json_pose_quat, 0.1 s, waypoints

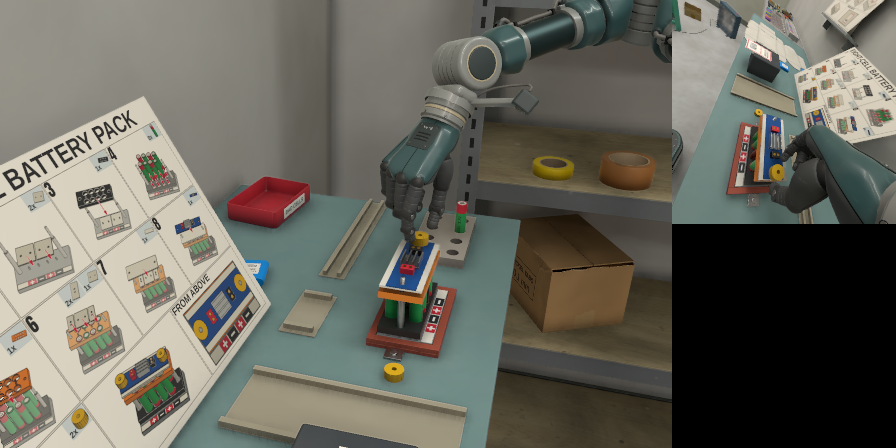R 453 -149 112, -1 -1 -100, 39 92 -1, 20, tips 15 22 124, 15 71 126, 6 43 74, -10 40 66, -21 39 60. Base. Camera 289 666 517, 30 -85 -44, -94 -33 0
{"arm": {"position": [0.453, -0.149, 0.112], "rotation": [0.003, -0.201, -0.980, 0.005], "gripper": 0.020, "thumb": [0.015, 0.022, 0.124], "index": [0.015, 0.071, 0.126], "middle": [0.006, 0.043, 0.074], "ring": [-0.010, 0.040, 0.066], "little": [-0.021, 0.039, 0.060]}, "base": [0.000, 0.000, 0.000]}

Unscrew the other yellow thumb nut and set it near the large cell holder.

{"arm": {"position": [0.453, -0.149, 0.113], "rotation": [0.000, -0.360, -0.933, 0.004], "index": [0.015, 0.071, 0.125], "middle": [0.006, 0.043, 0.075]}, "base": [0.000, -0.001, 0.000]}
